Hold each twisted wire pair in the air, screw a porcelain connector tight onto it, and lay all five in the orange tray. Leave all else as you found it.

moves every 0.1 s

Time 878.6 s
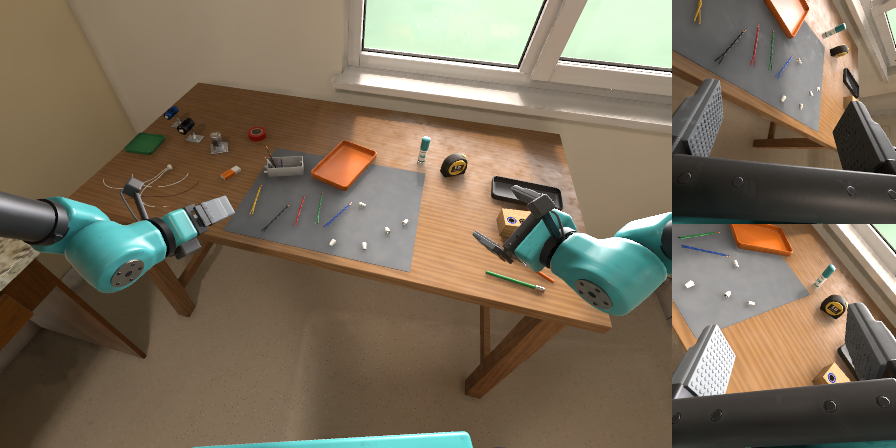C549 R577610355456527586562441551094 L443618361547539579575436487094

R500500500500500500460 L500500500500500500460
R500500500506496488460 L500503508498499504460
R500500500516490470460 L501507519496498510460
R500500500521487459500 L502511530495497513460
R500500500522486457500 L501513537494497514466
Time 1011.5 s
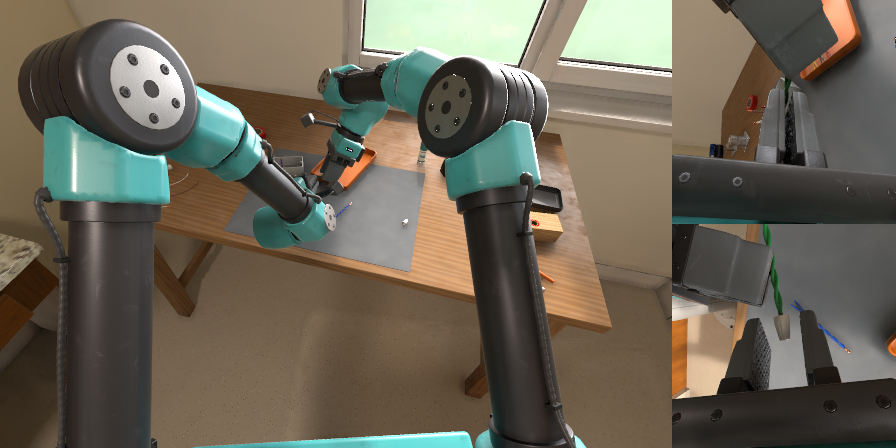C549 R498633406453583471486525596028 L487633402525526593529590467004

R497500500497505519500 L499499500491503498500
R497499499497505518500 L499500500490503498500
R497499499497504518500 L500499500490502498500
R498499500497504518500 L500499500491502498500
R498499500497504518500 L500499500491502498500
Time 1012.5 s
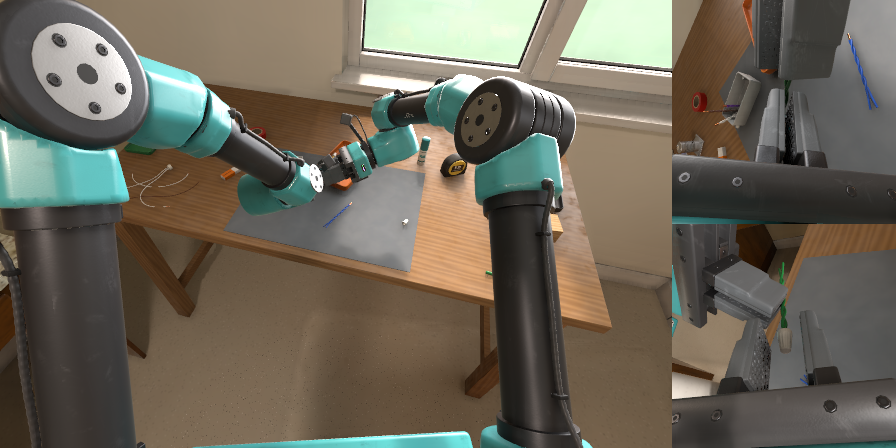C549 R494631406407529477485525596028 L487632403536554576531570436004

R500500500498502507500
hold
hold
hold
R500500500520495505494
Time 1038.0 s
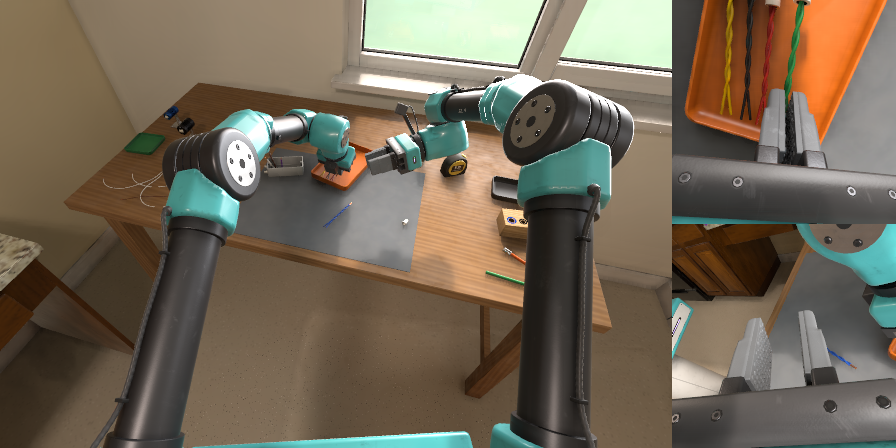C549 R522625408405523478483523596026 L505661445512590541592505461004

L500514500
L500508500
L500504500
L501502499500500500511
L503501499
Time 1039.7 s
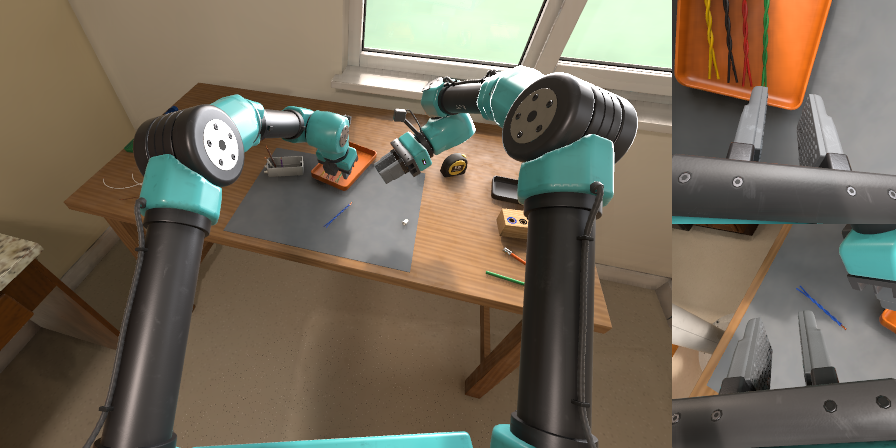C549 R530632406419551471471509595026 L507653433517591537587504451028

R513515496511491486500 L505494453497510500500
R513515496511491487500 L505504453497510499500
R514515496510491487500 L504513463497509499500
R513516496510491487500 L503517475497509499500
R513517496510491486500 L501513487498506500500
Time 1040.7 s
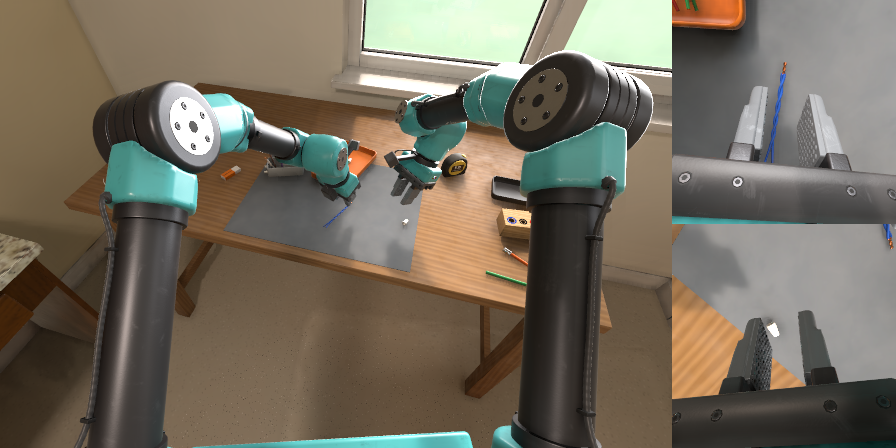C549 R545649402465591478440496580026 L509657413523593529577500437028

R512516497510491487500
R510516497511491487500
R509517498511490487500
R509517499510491487500
R507515500510491488500
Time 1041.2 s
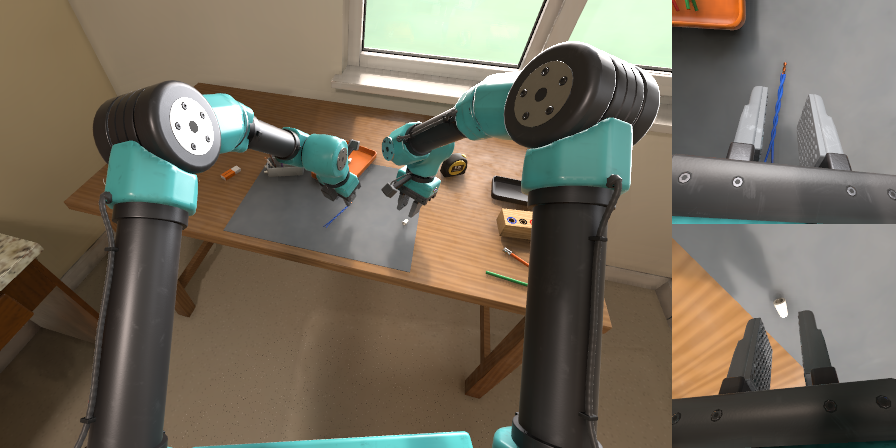C549 R550658401491599493426498567026 L509657413523593529577500437028

R505512500509491489500
R502506500506494493500
hold
R500500500
hold
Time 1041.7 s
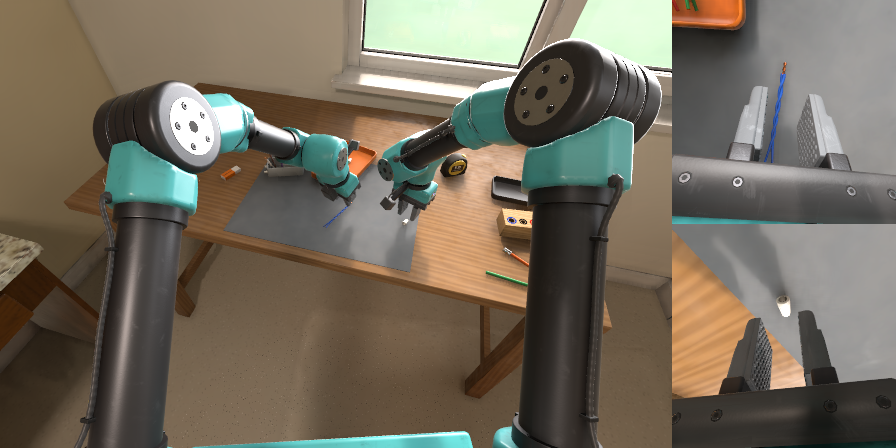C549 R551661401500600500421500562026 L509657413523593529577500437028

R501501501 L500502500500500500490
R502508504500499500500 L498511499
R504515507 L497520498
R503517506 L497521498
R502515503 L498516499
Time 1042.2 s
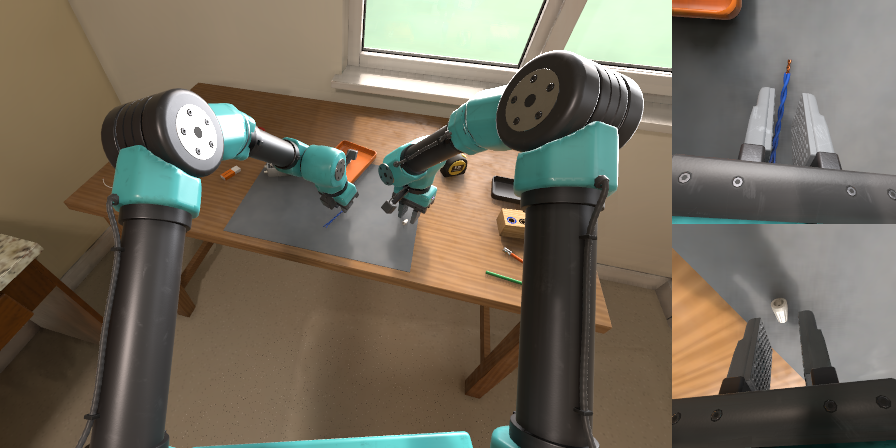C549 R553667404500600500421500561026 L508665412523593529577500437018

R500512502 L500511500
R500509501 L501508500
R500505500 L500505500
L500503500
hold
R500502499500499500474 L500502500500500500482
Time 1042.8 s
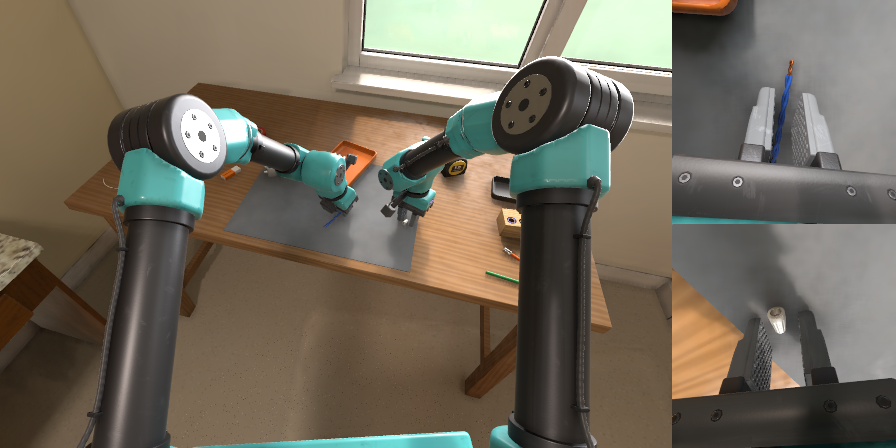C549 R553670404500600500421500561026 L508668412523593529577500437018

hold
hold
hold
hold
hold
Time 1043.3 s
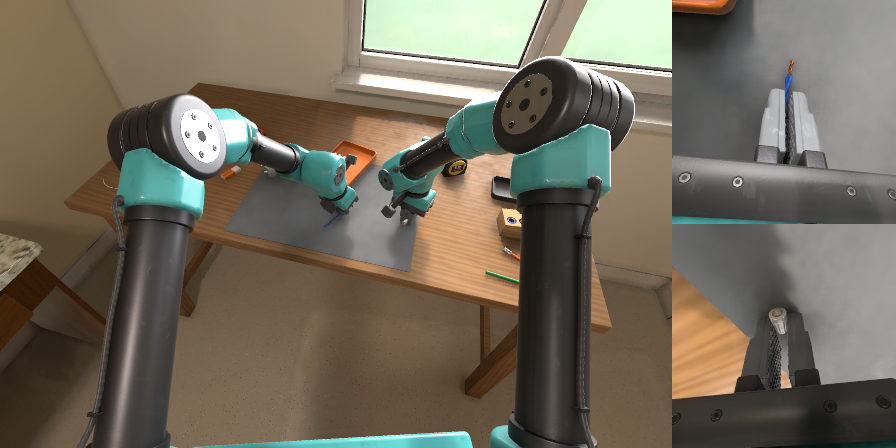C549 R553670404500600500420500560010 L508668412524593529577500437004

hold
hold
R500487501 L500495501
R501473501500501500500 L499488500501500500500
R506472500500503498500 L496483497506502503500
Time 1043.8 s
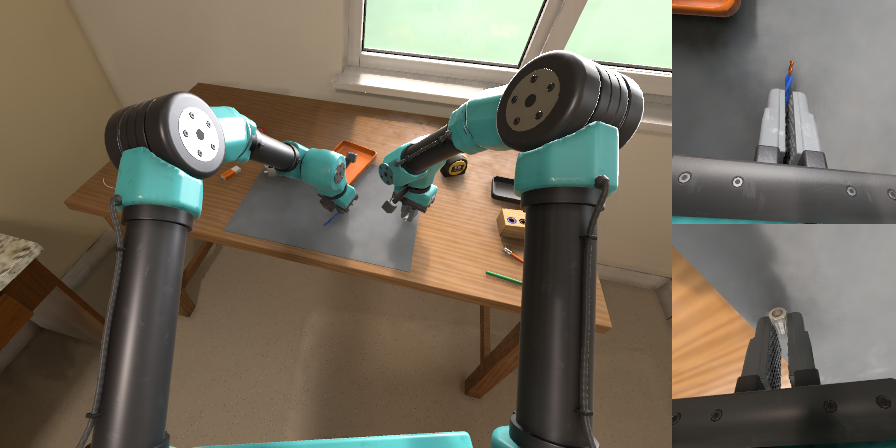C549 R553664404500600500421500561010 L508665412523593530577501437004

R510481501499506496500 L491484495512504507500
R510480503499507496500 L486482494514505508500
R507474505499507495500 L481480492514505508500
R500473506500507495500 L479481491513505508500
R494474507500507495500 L477482491513505509500
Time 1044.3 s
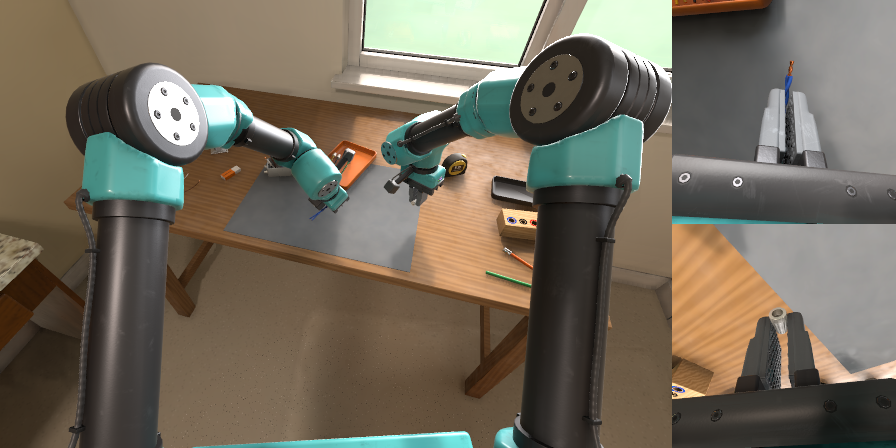C549 R556651406508600499429506570010 L500656408515585550570527433004

R489475506499507495500 L476484492513505509500
R486476506499507496500 L476485492512505508500
R483479505500506496500 L476486492511505508500
R483482505500506496500 L477487492511504508500
R481482505500506496500 L476487493512504507500
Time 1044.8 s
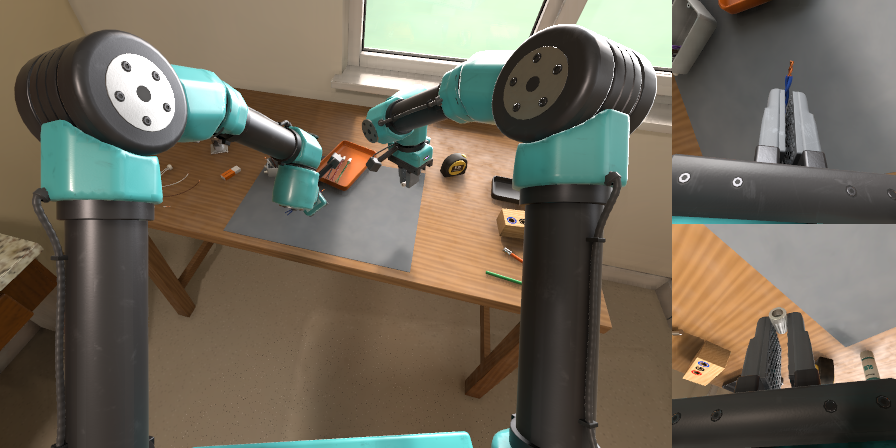C549 R548638409516599497439512579010 L486648404510573567557551436004

R480484504500506495500 L476487493513505507500
R477484503500507495500 L476485492514506507500
R476486503499507496500 L476485492515506506500
R475487503499507496500 L484483494516506506500
R474488503500507495500 L499481497517506505500
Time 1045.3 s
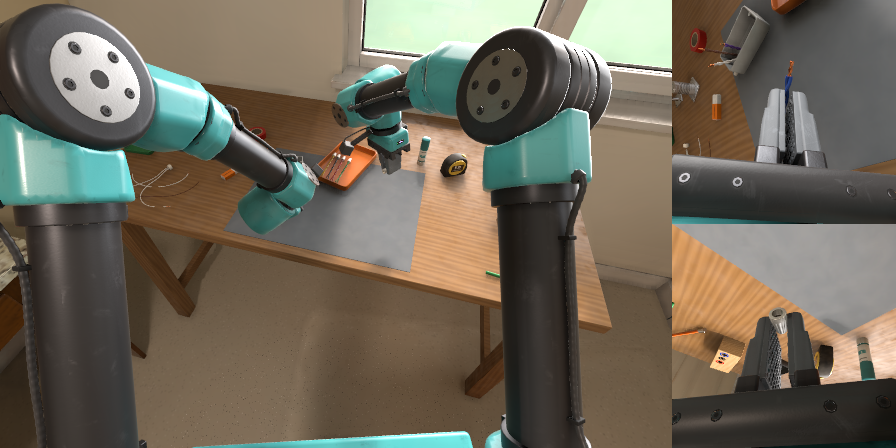C549 R536630411523597493451518586010 L475639400511554583543573447004

R474490502500507495500 L514484501517507504500
R473491501500507496500 L524489505517508504500
R473494500500506496500 L526494506517508504500
R472495498500506495500 L523495505517508504500
R471498498499507495500 L515497503513506503500
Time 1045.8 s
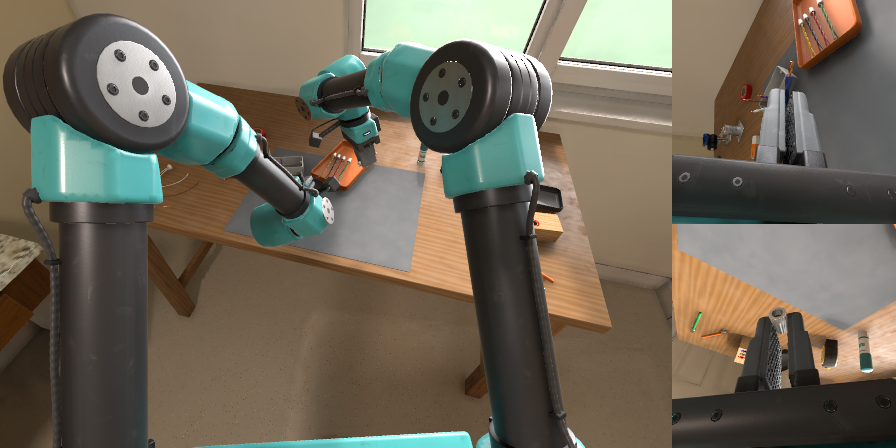C549 R521625411531595490465521591010 L486633402522527594530590467004

R472500497500507496500 L506499501
R472502496500507496500
R473503495500507496500
R475506495499507495500
R479506495499507495500
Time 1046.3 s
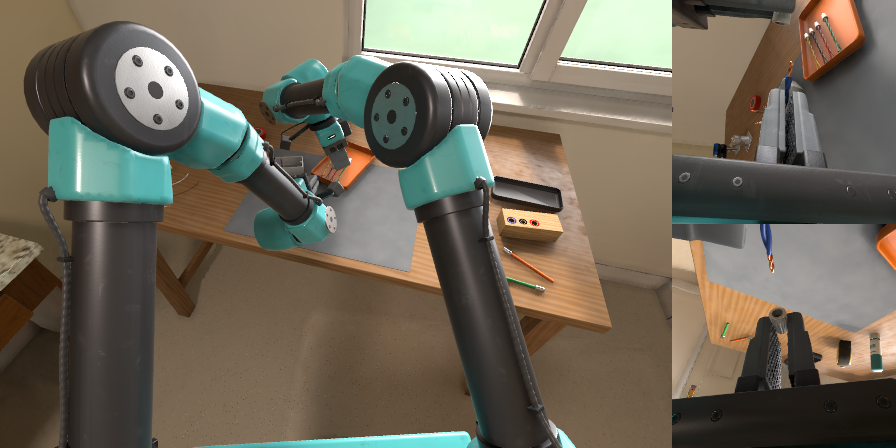C549 R506627409537592484479525595010 L487633402523523595528591471004

R487504497500505497500
hold
hold
R500501500
R502504499
